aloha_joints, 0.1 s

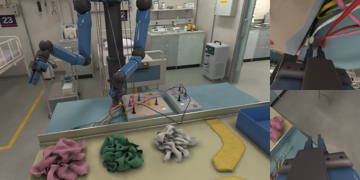R joints 42 3 122 0 -88 0, 432 -531 254, 45 -40 -80, -66 -75 0, 21. L joints -35 15 69 19 -97 56, 359 -70 24, -37 -14 -92, 35 -94 0, 18. Torso joints 837. Base. Camera 1484 -136 630, -89 17 -42, 20 98 -3
[-0.614, 0.262, 1.203, 0.332, -1.694, 0.977, 0.19, 0.729, 0.056, 2.127, -0.001, -1.540, -0.003, 0.22, 0.837, 0.000, 0.000, 0.000]

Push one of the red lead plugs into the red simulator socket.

[-0.614, 0.263, 1.204, 0.332, -1.695, 0.978, 0.00, 0.729, 0.056, 2.127, -0.001, -1.540, -0.003, 0.22, 0.837, 0.000, 0.000, 0.000]
